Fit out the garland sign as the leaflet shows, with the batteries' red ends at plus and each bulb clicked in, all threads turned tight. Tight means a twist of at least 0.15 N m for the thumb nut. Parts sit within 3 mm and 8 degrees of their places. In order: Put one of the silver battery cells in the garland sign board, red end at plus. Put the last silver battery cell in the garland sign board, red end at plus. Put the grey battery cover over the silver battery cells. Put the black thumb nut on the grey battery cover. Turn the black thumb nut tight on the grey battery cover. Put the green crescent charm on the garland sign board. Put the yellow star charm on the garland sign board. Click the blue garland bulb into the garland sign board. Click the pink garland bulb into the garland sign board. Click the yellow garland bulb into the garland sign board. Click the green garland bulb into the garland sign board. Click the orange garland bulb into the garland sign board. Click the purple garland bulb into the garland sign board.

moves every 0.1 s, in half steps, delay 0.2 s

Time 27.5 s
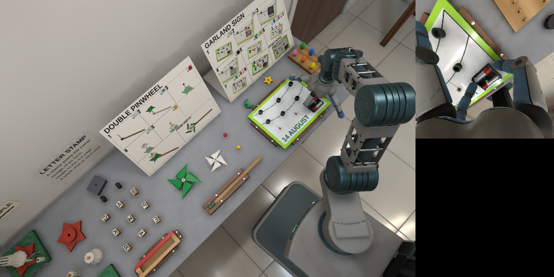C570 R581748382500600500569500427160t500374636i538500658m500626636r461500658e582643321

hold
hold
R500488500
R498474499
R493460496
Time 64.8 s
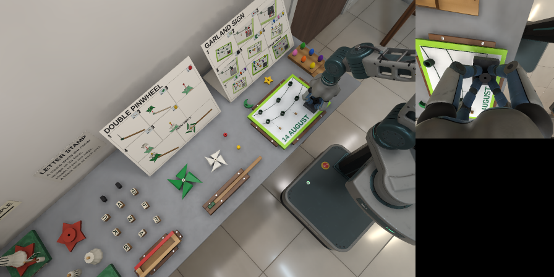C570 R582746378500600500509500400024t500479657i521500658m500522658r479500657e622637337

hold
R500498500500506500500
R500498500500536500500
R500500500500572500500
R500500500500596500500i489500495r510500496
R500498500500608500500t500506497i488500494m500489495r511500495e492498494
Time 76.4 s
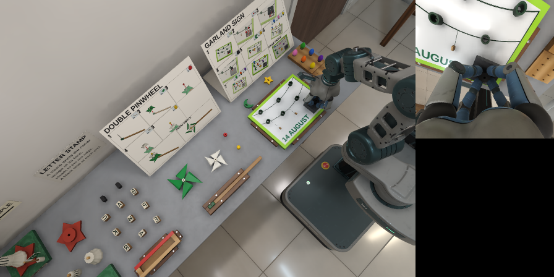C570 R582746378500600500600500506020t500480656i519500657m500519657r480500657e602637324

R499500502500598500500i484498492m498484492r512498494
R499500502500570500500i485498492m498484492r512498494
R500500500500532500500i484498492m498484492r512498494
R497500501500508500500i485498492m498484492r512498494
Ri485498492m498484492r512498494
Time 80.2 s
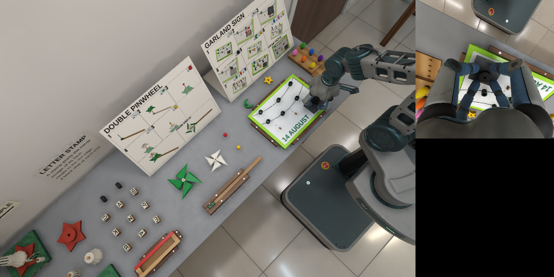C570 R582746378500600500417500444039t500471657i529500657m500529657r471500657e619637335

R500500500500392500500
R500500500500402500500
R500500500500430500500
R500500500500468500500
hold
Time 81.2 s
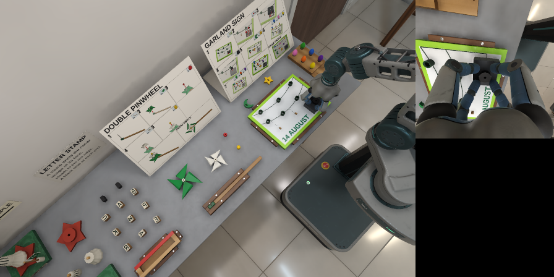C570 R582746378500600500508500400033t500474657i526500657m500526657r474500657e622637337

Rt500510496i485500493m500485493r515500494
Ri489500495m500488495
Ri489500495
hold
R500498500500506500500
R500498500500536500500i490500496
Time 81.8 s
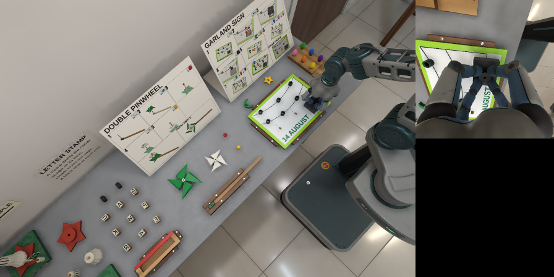C570 R582746378500600500508500400022t500480655i520500655m500520656r480500655e622637337

R500498500500572500500e499500497
R500498500500596500500r510500496
R500500500500608500500
R500500500500614500500i490500495m500489495
R500498500500614500500
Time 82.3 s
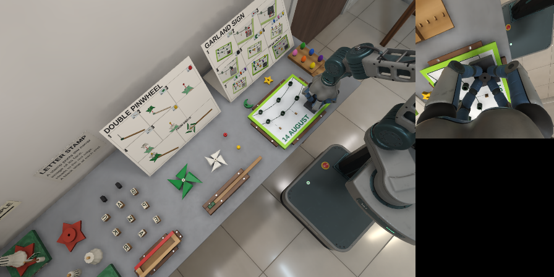C570 R582746378500600500444500417022t500480655i520500655m500520656r480500655e620637336

R500500500500614500500
R500500500500614500500
R500498500500614500500
R500500500500614500500e484498492
R500500500500612500500
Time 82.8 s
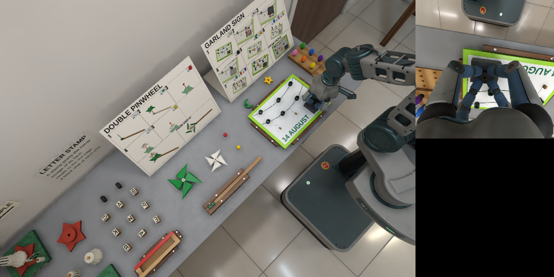C570 R582746378500600500400500510021t500480655i520500655m500520656r480500655e616637332

R500498500500612500500
R497498501500614500500
R499500502500614500500
R500500500500614500500
R500498500500614500500e485502490
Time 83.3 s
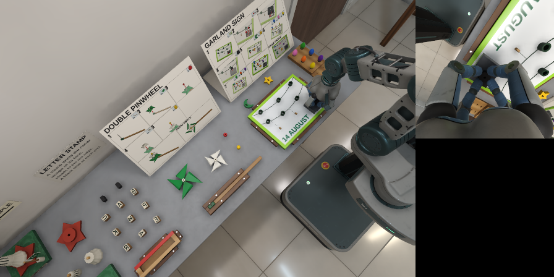C570 R582746378500600500470500595021t500480655i520500655m500520655r480500655e611637329

R499498502500612500500
R499500502500612500500
R497500501500614500500
R499498502500614500500
R499500502502614501500
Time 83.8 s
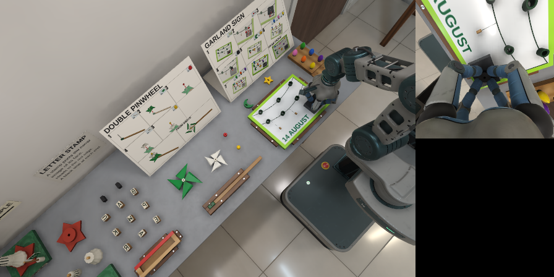C570 R582746378500600500561500579021t500480655i520500655m500520656r480500655e605637326

R499500502503614499500m500490495e487500491
R499498502501614498500r511500494
R499500502500612500500
R499500502502602501500t500504498
R500498500502586501500r511500495
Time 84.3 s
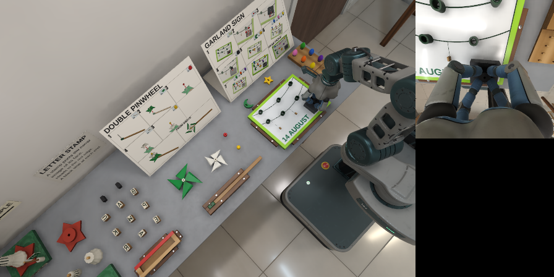C570 R582747378500600500599500485021t500480655i520500655m500520656r480500655e601637324

R499498502500552500500
hold
R500498500500502500500
Rt500504499
Rt500503499i493500497m500492496r508500496
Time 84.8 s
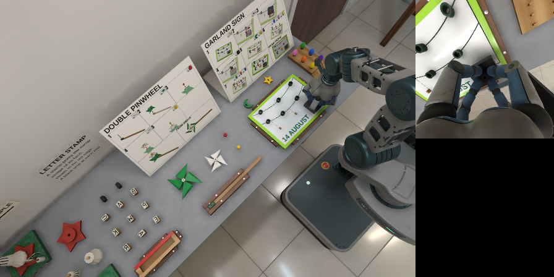C570 R582746378500600500584500446022t500480655i520500655m500520656r480500655e599637324

Rt500501500i497500499m500497499r503500499
Rt500499500i501500500m500501500r499500500
Rt500497500i503500500m500503500r497500500
R500500500t500496500i503500500m500503500r496500500
Rt500497500
Rt500497500i503500500m500504500r497500500
R500500500t500497501i504500501m500504501r496500501
R500500500500494500500t500496501i504500501m500504501
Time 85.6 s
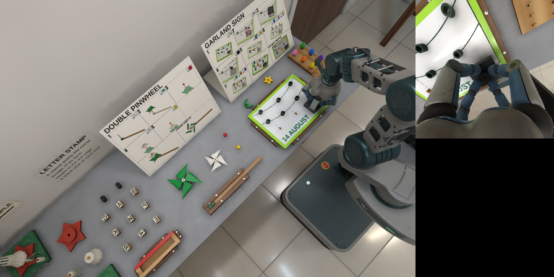C570 R582746378500600500584500446031t500475656i524500656m500525656r475500655e599637323

R500500500500464500500t500497501i504500501m500503501r497500501
R500500500500428500500t500498501i503500501r497500501
R500500500500404500500r498500501e517498507
R500500500500392500500
R500500500500388500500
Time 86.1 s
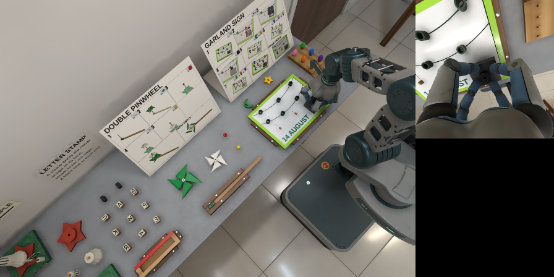C570 R582746378500600500598500480039t500471657i529500657m500529657r471500657e601637324

R501500498500386500500
R501500498500386500500t500499500
R500500500500386500500e523500512
R500500500500388500500
R502500501498388499500m500501500
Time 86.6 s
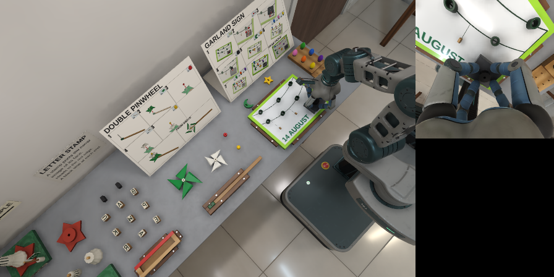C570 R582746378500600501565500576039t500471657i529500657m500529657r470500657e606637326

R500500500498386499500
R500500500500386500500
R500500500500388500500
R500500500500388500500e523500516
R500500500500386500500
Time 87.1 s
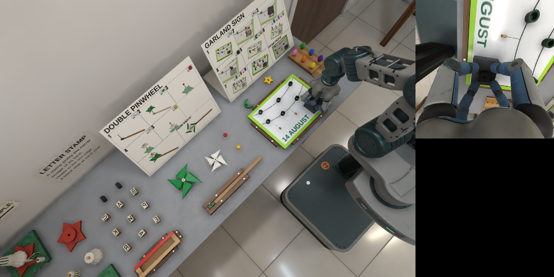C570 R582746378500600501465499594041t500470657i529500657m500530657r470500657e611637329

R500500500498386499500
R498500499498386499500
R500500500500388500500
R503500499500388500500
R500500500500386500500
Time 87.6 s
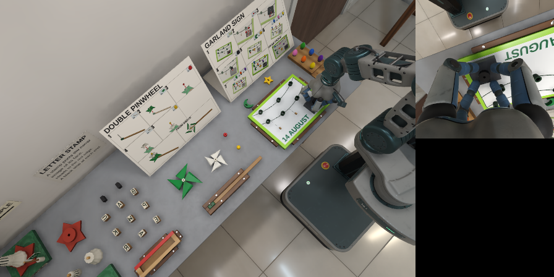C570 R582746378500600500400500505041t500470657i529500657m500530657r470500657e616637333

R498500499500386500500
R500500500500388500500
R500500500500388500500
R500500500500388500500e519502515
R500500500500396500500
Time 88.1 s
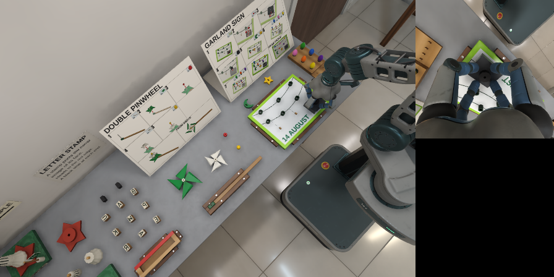C570 R582746378500600500448500415040t500470657i529500657m500530657r470500657e620637336

R502500501500412500500
R500500500500448500500
hold
hold
hold
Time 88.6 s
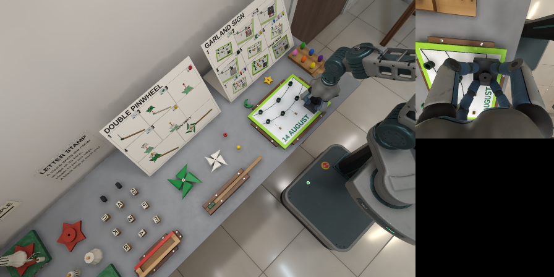C570 R582746378500600500508500400040t500470657i529500657m500530657r471500657e622637338

Rt500511500i489500500m500489500r511500500
Rt500502499i496500499m500497499r504500499
Rt500508497i487500495m500487495r513500495
Rt500514493i478500489m500478489r522500489
Rt500518492i475500487m500475487r525500487
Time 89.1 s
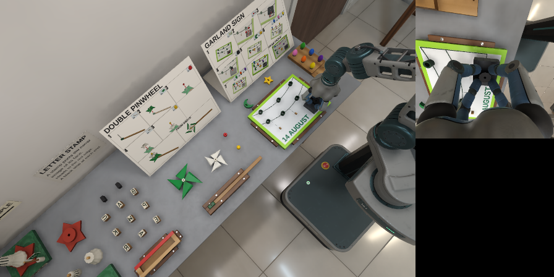C570 R582746378500600500508500400024t500478655i521500655m500521655r479500655e622637338

Rt500513494
R500498500500518500500
R500498500500554500500
R500500500500584500500
R500500500500600500500
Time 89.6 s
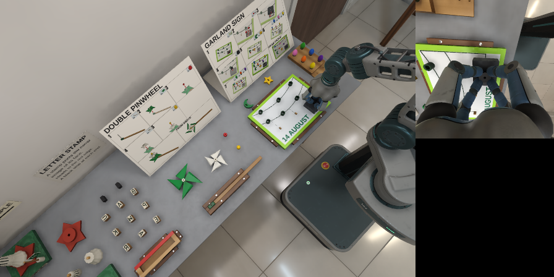C570 R582746378500600500489500401020t500481654i519500655m500520655r481500655e622637337

R500500500500608500500
R500500500500610500500
R500498500500610500500
R499498502500612500500e489500492
R499500502501612498500
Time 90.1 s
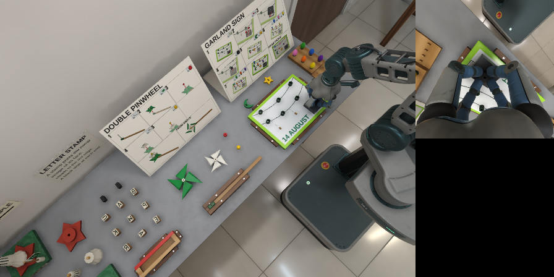C570 R582746378500600500407500464020t500481654i519500655m500520655r481500655e618637334

R499500502500610500500
R499500502500610500500
R499498502500610500500
R499498502500612500500
R499500502500612500500
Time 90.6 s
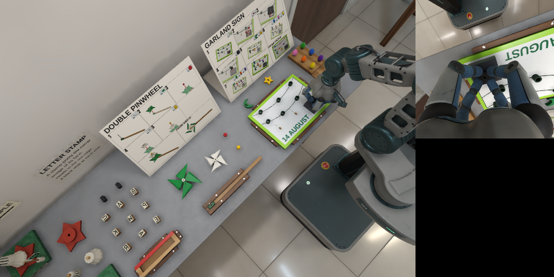C570 R582746378500600500416500554020t500481655i519500655m500519655r481500655e614637331

R499500502500610500500e485500490
R499498502501610498500
R499498502501610498500
R499500502502612501500
R499500502502610501500
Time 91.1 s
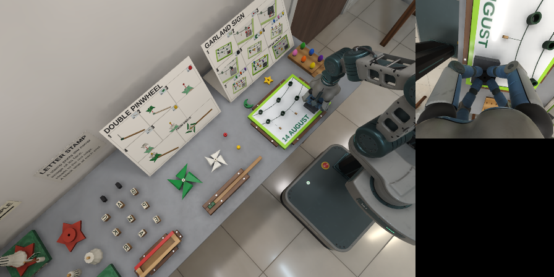C570 R582746378501600500504500600020t500481655i519500655m500519655r481500655e608637328

R499498502500610500500
R499498502500610500500e488500494
R500500500502610501500
R500500500502612501500
R500498500500612500500
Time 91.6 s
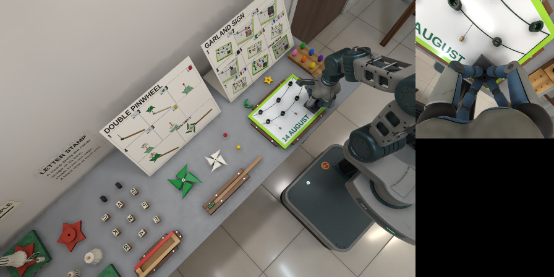C570 R582747378500600500588500547020t500481655i519500655m500519655r481500655e604637325

R499498502500604500500
R500500500501596498500t500511495i478501487r523501487
R500500500501578498500
R500498500500554500500
R500498500500530500500
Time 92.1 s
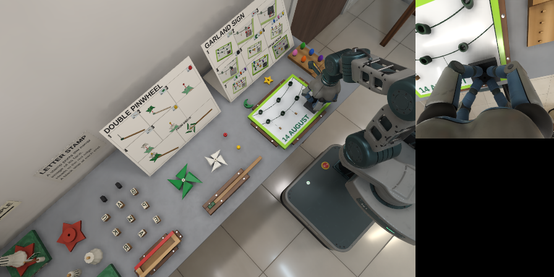C570 R582747378500600500591500459020t500481655i519500655m500520655r481500655e599637324

R500500500500512500500
Ri478501487r523501487
Ri478501487r523501487
Ri478501487r523501487
Rt500506497i488501494m500488494r512501494
Rt500499500i499500500m500499500r499500500
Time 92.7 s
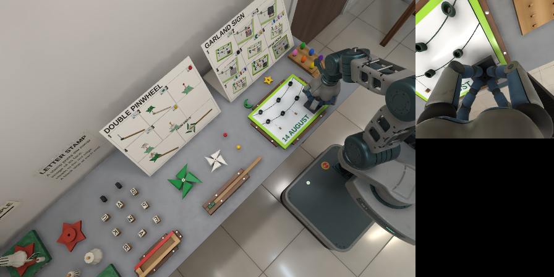C570 R582747378500600500585500448020t500481655i519500655m500520655r480500655e599637323

Rt500498500i502500500m500502500r498500500
Rt500496500i504500500m500504500r496500500
hold
Rt500499500
Rt500497501i503500501m500503501r497500501
Rt500496501i504500501m500504501r496500501
R500498500500482500500t500496502i504500502m500504502
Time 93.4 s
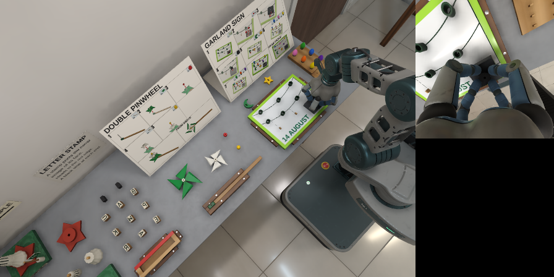C570 R582747378500600500585500447029t500476655i524500656m500524656r476500656e599637323

R500498500500450500500t500497501i504500501r497500501e512498504
R500500500500424500500t500498501m500502501
R500500500500408500500
R498500499500400500500
R500500500500398500500
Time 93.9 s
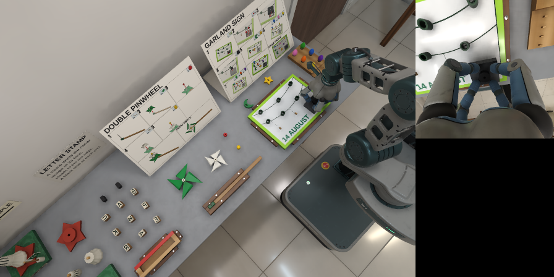C570 R582746378500600500600500505038t500471657i529500657m500528657r472500657e601637324

R502500501500398500500e521498511
R500500500500396500500
R500500500498396499500
R500500500498398499500
R500500500500404500500
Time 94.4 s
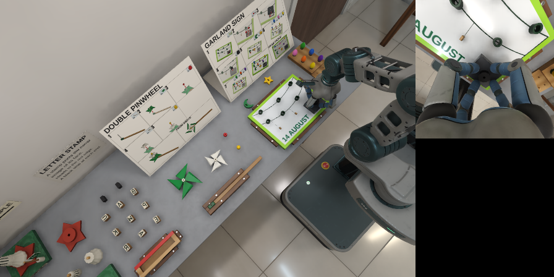C570 R582746378500600501560499580038t500471657i529500657m500529657r472500657e605637326

R501500498499412502500
R501500498500436500500
R500500500500470500500
hold
hold
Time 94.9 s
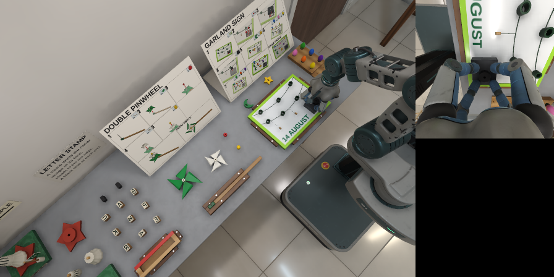C570 R582746378500600501498499600038t500471657i529500657m500529657r472500657e609637328

hold
Rt500510500i490500500m500490500r510500500
Rt500505498i491500497m500491497r509500497
Rt500512494i481500491m500480491r519500491
Rt500517492i474500486m500474486r526500486
Rt500510496i484500493m500483492r517500492
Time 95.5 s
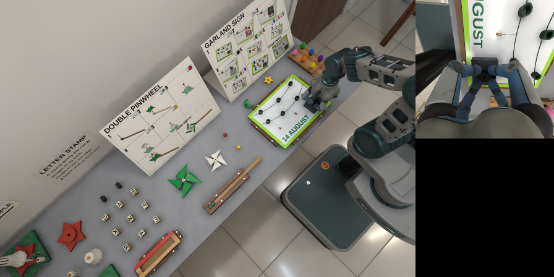C570 R582746378500600500498500600022t500479655i520500655m500520655r479500656e609637328

R500498500t500509497r517500492
R500498500500520500500t500511495i482500491m500481490r520500490
R500500500500554500500t500513494i479500489m500478488r522500488
R500500500500584500500t500508496i486500493m500485492r516500492e491502495
R500500500500602500500t500510496i483500492m500482491r518500491
R500500500500610500500t500512495i481500490m500480489r521500489
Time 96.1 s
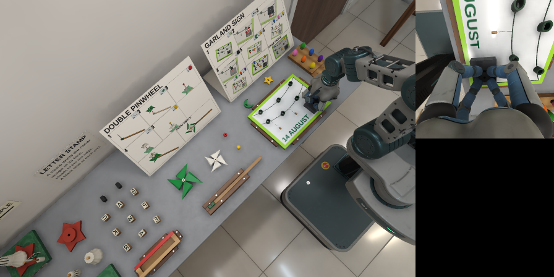C570 R582746378500600500525500597020t500480655i519500655m500519655r480500656e607637327

R500500500500612500500t500514494i478500488m500477488r523500487
R500500500500612500500t500513493m500477487
R500500500500614500500
R498500499500614500500t500514493m500478488
R498500499501614498500
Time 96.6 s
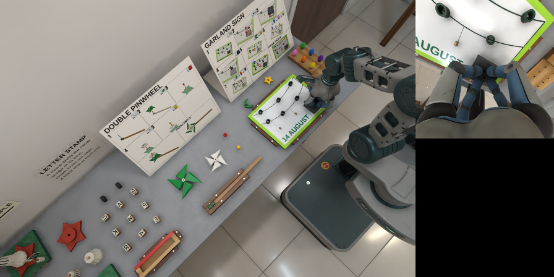C570 R582746378500600500595500531020t500480656i519500655m500518656r480500656e602637325

R497500501501608498500e489500494
R499500502503600499500
R497500501502580501500
R497500501500556500500i480500488m500478487r525500486
R497500501500532500500
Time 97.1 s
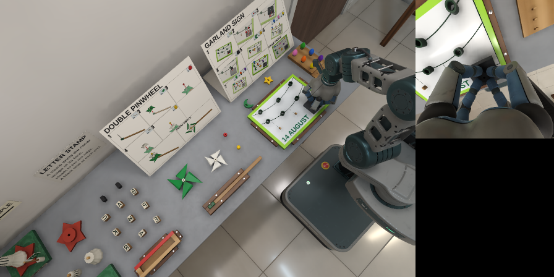C570 R582746378500600500580500439020t500480655i518500655m500519656r479500656e599637323

R499500502502514501500
R499500502
R499500502500502500500
hold
hold
